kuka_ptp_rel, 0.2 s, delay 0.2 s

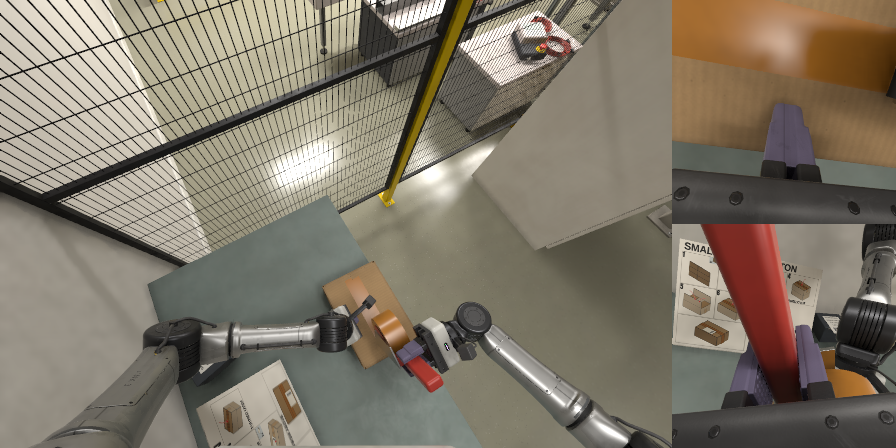R joints -13 45 -35 109 122 -79 47, 156 -156 1168, -47 88 0, 81 44 39, 22. L joints 23 18 -92 95 13 -58 29, 246 -45 983, 17 -32 -93, -88 -48 0, 0. Torso joints 720. Base. Head 0 69. Camera 216 0 1843, 36 0 -93, 0 -100 0

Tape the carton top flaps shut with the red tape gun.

R: PTP_REL {A1 -3.19, A2 1.36, A3 1.06, A4 0.51, A5 -0.21, A6 0.06, A7 -5.23}
R: GRIP(0.0)
L: GRIP(0.2)
